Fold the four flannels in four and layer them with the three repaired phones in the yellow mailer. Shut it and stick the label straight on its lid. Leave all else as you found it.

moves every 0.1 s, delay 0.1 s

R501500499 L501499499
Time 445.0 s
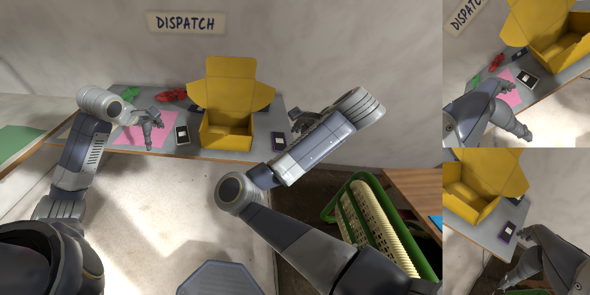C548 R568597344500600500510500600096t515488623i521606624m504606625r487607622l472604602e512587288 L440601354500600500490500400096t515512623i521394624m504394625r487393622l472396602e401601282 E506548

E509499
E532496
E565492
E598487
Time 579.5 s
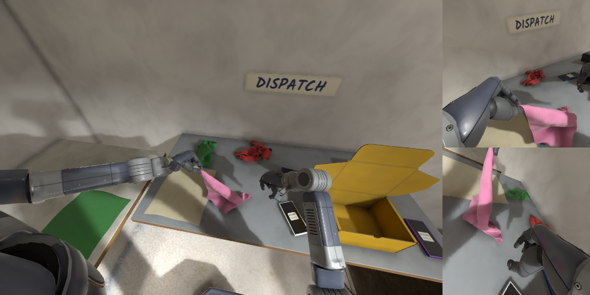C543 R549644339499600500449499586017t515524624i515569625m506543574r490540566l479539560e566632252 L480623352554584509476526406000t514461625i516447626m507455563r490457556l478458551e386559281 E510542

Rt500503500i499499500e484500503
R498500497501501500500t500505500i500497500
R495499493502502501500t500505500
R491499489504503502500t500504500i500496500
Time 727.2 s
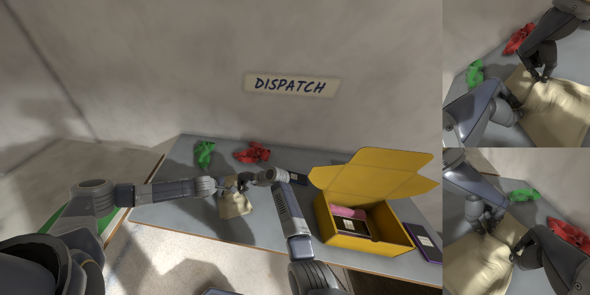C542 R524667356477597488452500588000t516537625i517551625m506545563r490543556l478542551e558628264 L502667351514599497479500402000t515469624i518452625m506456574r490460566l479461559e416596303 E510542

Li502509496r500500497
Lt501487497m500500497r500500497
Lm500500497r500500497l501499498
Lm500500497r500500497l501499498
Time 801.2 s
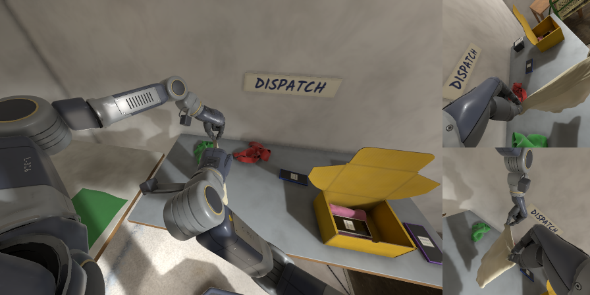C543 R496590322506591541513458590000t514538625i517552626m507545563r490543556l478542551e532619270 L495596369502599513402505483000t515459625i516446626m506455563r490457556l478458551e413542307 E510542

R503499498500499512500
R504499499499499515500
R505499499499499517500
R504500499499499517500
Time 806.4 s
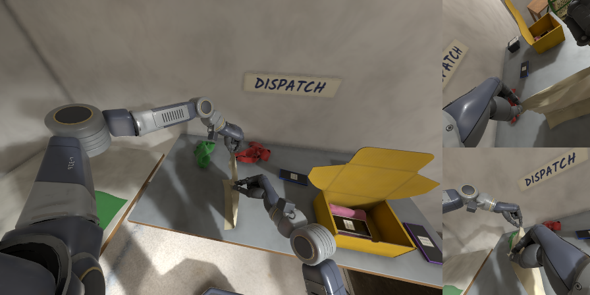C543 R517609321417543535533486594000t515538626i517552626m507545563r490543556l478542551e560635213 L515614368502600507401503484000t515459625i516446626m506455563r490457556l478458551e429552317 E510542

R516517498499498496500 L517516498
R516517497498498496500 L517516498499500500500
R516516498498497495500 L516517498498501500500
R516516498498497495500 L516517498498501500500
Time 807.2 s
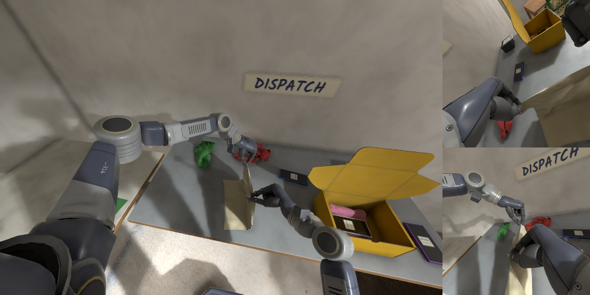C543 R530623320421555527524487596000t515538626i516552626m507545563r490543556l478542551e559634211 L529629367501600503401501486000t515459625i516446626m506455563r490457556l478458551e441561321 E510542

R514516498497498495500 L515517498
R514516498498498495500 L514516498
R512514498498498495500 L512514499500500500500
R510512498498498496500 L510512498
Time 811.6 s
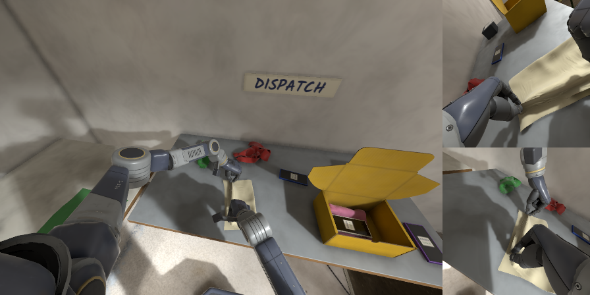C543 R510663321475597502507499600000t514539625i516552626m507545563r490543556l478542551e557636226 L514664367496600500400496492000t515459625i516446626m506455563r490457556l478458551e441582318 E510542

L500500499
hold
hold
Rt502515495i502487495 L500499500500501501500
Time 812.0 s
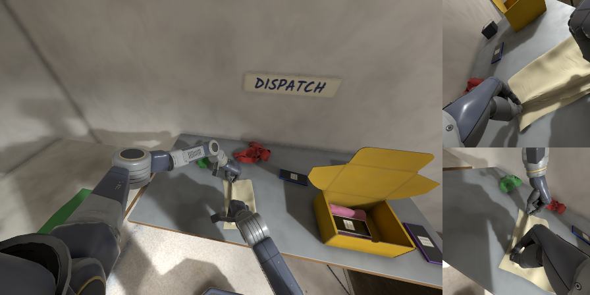C543 R509664320476597502507500600000t514539625i516552626m507545563r490543556l478542551e557636227 L514664368496600500400496492000t515459625i516446626m506455563r490457556l478458551e441583318 E510542

Rt501508497i501494498m500499503r500499502l500500501 Lt501496498i501504498m500500502r500501502l500501501
R500501498t501494499i499509500m500498507r500499503l500499503 L500499500t500509500i499492500m500501503r500502506l500501502
Rt501485499i498521501m500499507r500498508l501497506 L499499500t500518500i498483500m500501510r500503507l501502507
Rt501483499i499520499m500499508r500499505l501498507 L498499499t499519500i498482500m500501505r500501507
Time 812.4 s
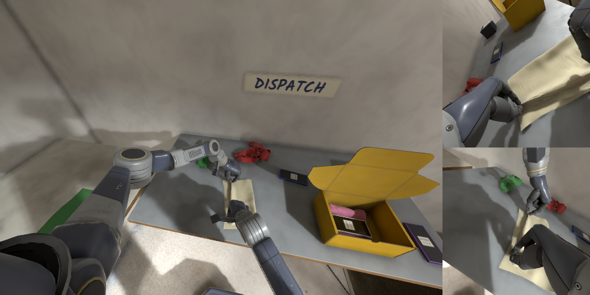C543 R509664320476597502507500600002t515534625i516559626m507543568r490541559l478540554e557636226 L514665368495600500400495493003t515466624i516440625m507456567r490460561l478460554e441583318 E510542

R500500499t500487500m500500502 Lt500513500i499488500m500500503
Ri500504499m500500502r500500502 L499500498t500505500m500500502r500499503l500501503
R500500499t500499500m500500502r500500502 L499500499r500500502
Rr500500502
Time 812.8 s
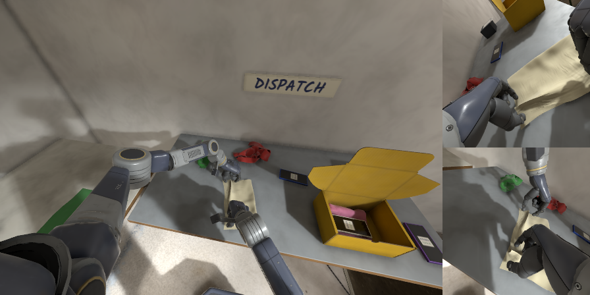C543 R509664320476597501507500600022t515521625i515572625m507543572r490541564l479539559e557636226 L513665368495600500400495493021t515479625i515428625m507456572r490460566l479461559e441583318 E510542

Rr500500502 Lm500500502
hold
Lm500500502
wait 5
R500496500 L500495499500499500500
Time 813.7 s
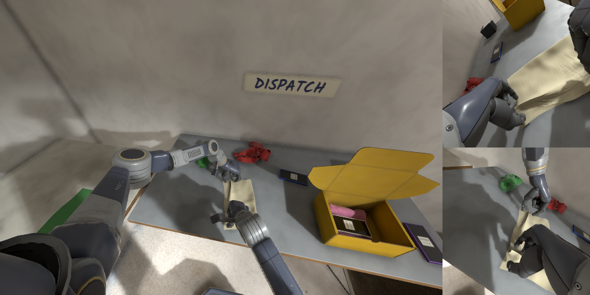C543 R509664320476597501507500600021t515522624i515572625m507543574r490541566l479539559e557636226 L513665368495600500400495493021t515479625i515428625m507456574r490460566l478461560e441583317 E510542

R500492500500499499500 L500491499e497491501
R500487499 L499487499500498499500
R501484499500499499500 L500484499500497499500
R501482499500498498500 L500482498500497499500
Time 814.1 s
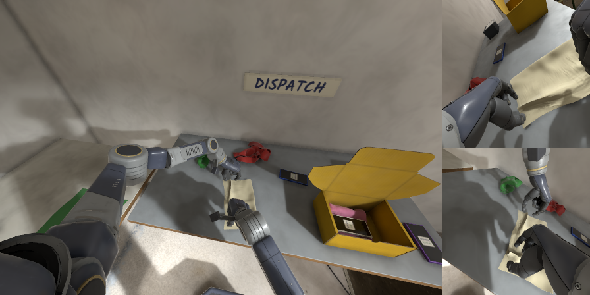C543 R509660320477597501506500600021t515522624i515572625m507543574r490541566l479539559e556636228 L513660368496600499401496491021t515479625i515428625m507456574r490460566l478461560e439580318 E510542

R502481499500498498500 L500481498500496499500
R504482500500497499500 L498482499500493499500
R506484500500496499500 L497483498500490499500
R510486500500495499500 L495484496500488499500e486480499
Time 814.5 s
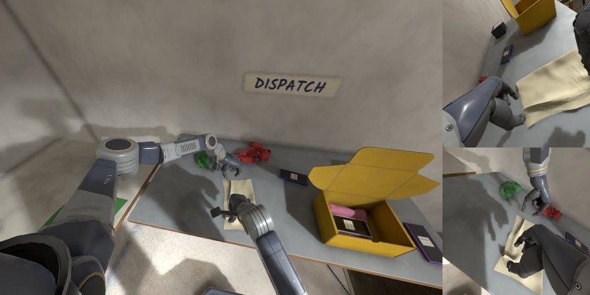C543 R511652320479598500501500600021t515522624i515572625m507543574r490541566l479539559e554636231 L512652368497600499402497480021t515479625i515428625m507456574r490460566l478461560e433573318 E510542

R514486501500495499500 L492484494499487499500e486478499
R518486503500495499500 L489484492499487499500e484476497
R521488503500494499500 L487485491499487499500e484475496
R523489504500494499500 L486487490499486498500e486475495
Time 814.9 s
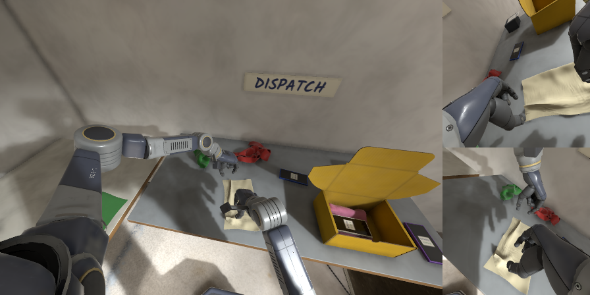C543 R517646322481598499494500600021t515522624i515572625m507543574r490541566l479539559e553636233 L509646365499600498407498463021t515479625i515428625m507456574r490460566l478461560e428565317 E510542

R524490505500495499500 L486489488499486498500e488472494
R523492505501495499500 L487491487499487499500
R522494505500495499500 L489494487499487499500
R521495506500495499500 L491496487499486499500e508468497
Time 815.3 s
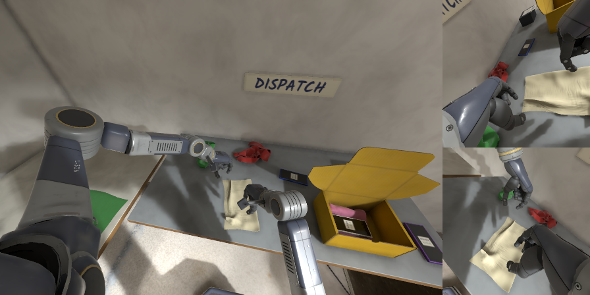C543 R528643324482598498486500599021t515522624i515572625m507543574r490541566l479539559e552636236 L503642361502600497416500445021t515479625i515428625m507456574r490460566l478461560e423552315 E510542

R518497507500495499500 L493498486499486499500e516467498
R514498506 L496500488499489499500e523469499
R510498504500498500500 L497500491499493499500e527473499
R508499503e495499506 L497500490498494500500e513486499
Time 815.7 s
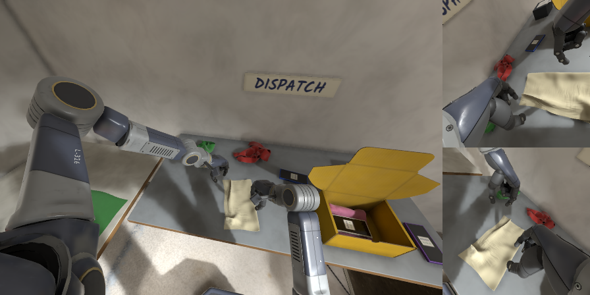C543 R535642327483599496480500598021t515522624i515572625m507543574r490541566l479539559e551635240 L500641356505600496427501431021t515479625i515428625m507456574r490460566l478461560e429537314 E510542

R508499504501499499500 L497500490498494500500e493502499
R509499505501498499500 L496500489499492499500
R513498509500497499500 L495500486500489499500
R515498512500496499500 L495499484500487499500
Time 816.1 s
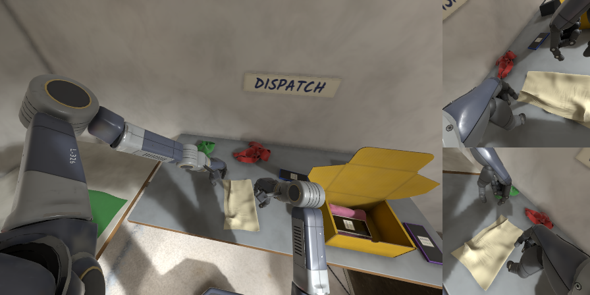C543 R540641330484599496476500597021t515522624i515572625m507543574r490541566l479539559e550635244 L498642350506600494437499422021t515479625i515428625m507456574r490460566l478461560e423539312 E510542

R516499513500496499500 L495498483500486499500
R516499512500497499500 L496499482500487499500
R514499511501497499500 L497500483500489499500
R511499509501497499500 L497500486500492499500
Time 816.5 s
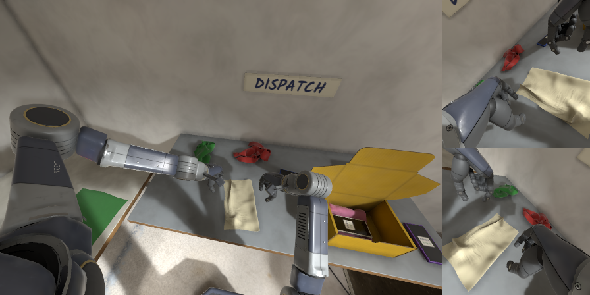C543 R546641336486599495472500596021t515522624i515572625m507543574r490541566l479539559e550633250 L496641344509600496452500412021t515479625i515428625m507456574r490460566l478461560e414548310 E510542

R508499507 L498499489500494500500
R505499504 L499499492499496500500
R503500501
hold
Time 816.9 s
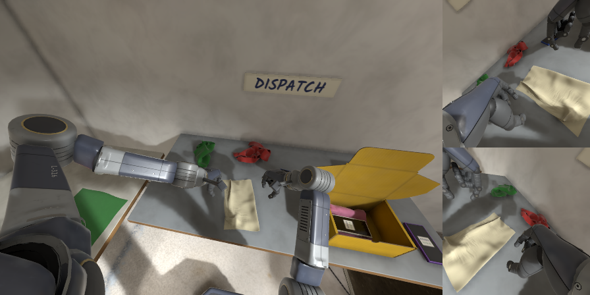C543 R548641339487599496469500595021t515522624i515572625m507543574r490541566l479539559e550632254 L496641340510599496459500409021t515479625i515428625m507456574r490460566l478461560e411552309 E510542

hold
hold
L502502496501499500500t500494500i500505500
L505504492501497501500e507508505
L508507488501496501500i500505500
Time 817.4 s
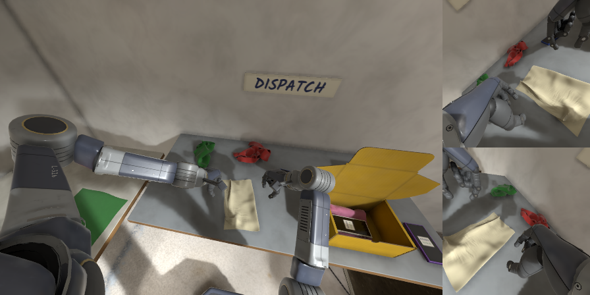C543 R549641339487599496470500595021t515522624i515572625m507543574r490541566l479539559e550632254 L496642340510599496460500408020t515478625i515428626m507456574r490460566l478461560e411553309 E510542

L510510486500496502500i500503500
L511512485500495502500t500495499i500505499m500500499r500500499l500500499
L511512485501495502500t500497500i500503500m499500500r500499500l501500500
R500499499500499500500 L511513485501495502500t500496499i500504499r500500499
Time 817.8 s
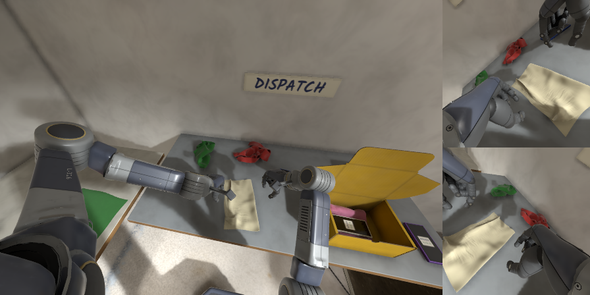C543 R549641339487599496470500595021t515522624i515572625m507543574r490541566l479539559e550632254 L500647334507600497467500406010t515471624i515435625m507456574r490460566l478461559e417563313 E510542

L512513485501494502500t500500501i500501500r500500501
L512514486501494502500t500497499i500504499r500501500e523517509
L512514487501495502500t500501500i500499500e524518507
L513514487501495502500t500501500e524518506
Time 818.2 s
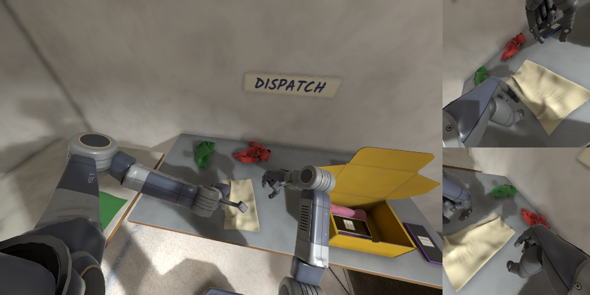C543 R548641339487599496469500595021t515522624i515572625m507543574r490541566l479539559e550632254 L505653328505600499475500403006t515469624i515438625m506457574r490460566l479461560e427571316 E510542

L514514486501494502500
L513515486500494502500r500499500
L512515489500495502500
L508516493501497502500
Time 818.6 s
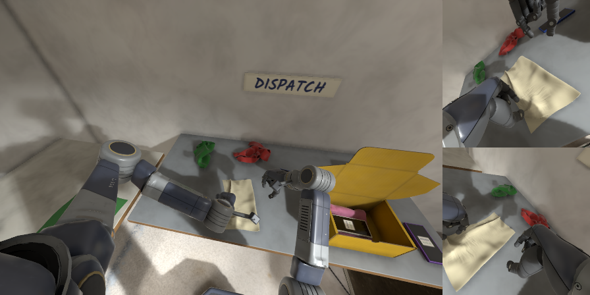C543 R548641339487599496469500595021t515522624i515572625m507543574r490541566l479539559e550632254 L510659323502600500482500402009t515470624i516436625m506456574r490460566l479461560e435578318 E510542

L503516497501498501500
L500514499e505507499
L500511499
Lt500496499i500501500
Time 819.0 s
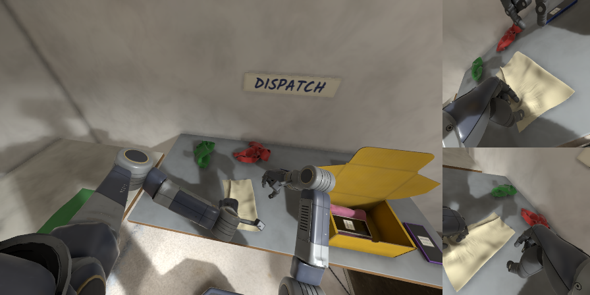C543 R548641339487599495469500595021t515522624i515572625m507543574r490541566l479539559e550632254 L512665322500600500486500401009t515470624i516436625m506456574r490460566l479461560e440583317 E510542

L499502499t501492498i500505499m500500497r500500498l500499498
Lt501490498i501508498r500500497l500500497
Lm501500497
Lm501500497r500500497l501500497
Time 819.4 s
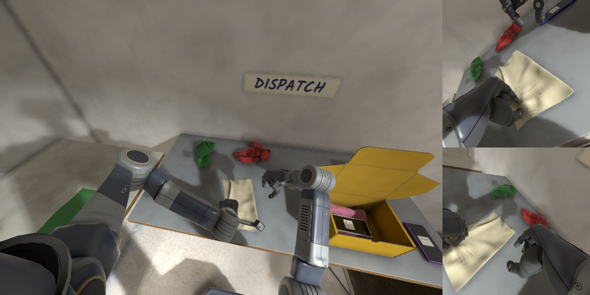C542 R548641339487599496469500595021t515522624i515572625m507543574r490541566l479539559e550632255 L512667322500600500486500401002t515465623i516440624m506456572r490460564l479461558e440584317 E510542

Lt501499500i499500500m500500497r500500497
Lt500502501i499498501m500500497l500499498
Li499497501r500500498
L500501499t500505501i499495501
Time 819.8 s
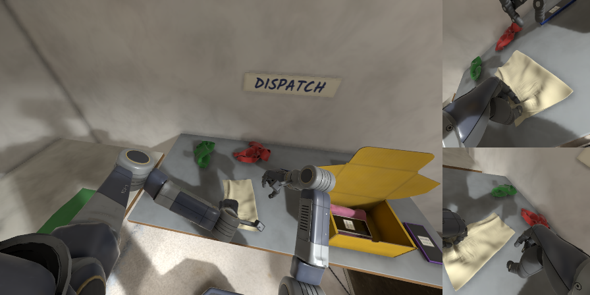C542 R548641339487599496469500595021t515522624i515572625m507543574r490541566l479539559e550632255 L512667322500600500486500401000t515461622i516443623m506456569r490460561l479461555e440584317 E510542

L499501498t500514502i499487502m500500502r500500502l500500502
L499501497t500523502i499480502m500500505r500500504l500502503
L499501496t500524501i499480501m500500505
L498502494t500523500i500482500m500501504r499499503l500501502
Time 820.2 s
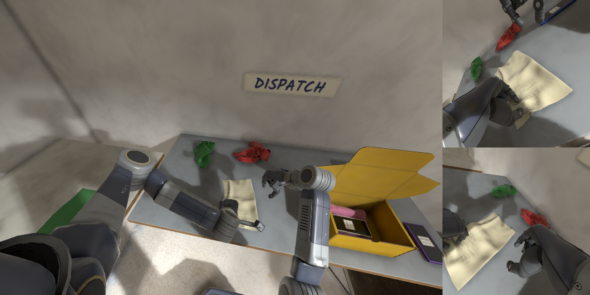C542 R548641339487599496469500595021t515522624i515572625m507543574r490541566l479539559e550632255 L512666322500600501486501401014t515472624i515430625m507456571r491460563l479461557e440584317 E510542

L498502494t500519500i500487500m500500502r500500502
L498502494t500517500i500490500r500500502l501499501
L499502494t500513500l501499501
L498502494
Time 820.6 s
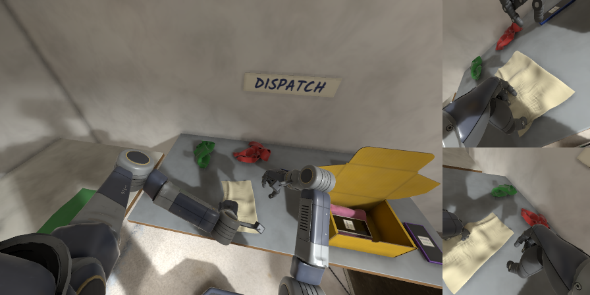C543 R548641339487599496469500595021t515522624i515572625m507543574r490541566l479539559e550632255 L512666320500600501486501401037t515488624i515416625m507457574r490460565l479462558e440584317 E510542

L498502495t500495501i500504500l500500501
L499502495t501487500i501510500m500500497r500500498l500500499
L499502495t501485500i501512500r500500497l500500497
Lt501487499m500500497
